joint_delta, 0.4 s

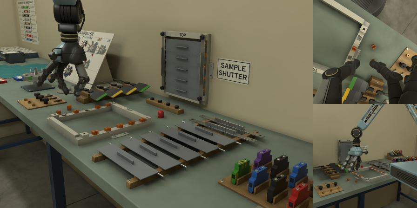R joints -7 30 36 124 -25 34 -65, 471 333 946, -3 5 -100, -58 81 6, 26, tips 0 -26 176, 30 124 157, 0 24 178, -30 125 157. Torso joints 523. Camera 214 -790 1225, 46 84 -29, 88 -48 0

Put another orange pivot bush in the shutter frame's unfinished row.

R485565553442425556324500t500500500i500500500m500500500r500500501
